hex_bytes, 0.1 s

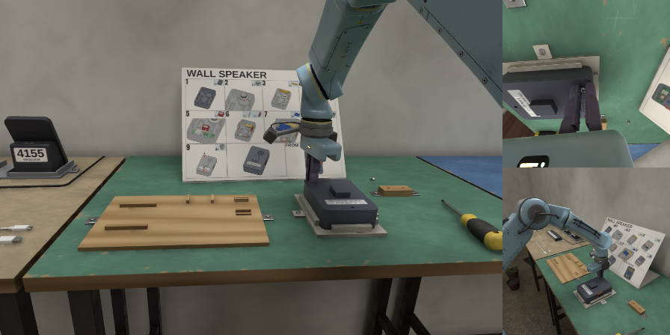R 135 230 656, 0 100 0, -24 0 97, 8. Base. Camera 1091, 1 31 95, 100 -3 0

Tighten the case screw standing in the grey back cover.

7F47FD800800803AD9EC3800800800
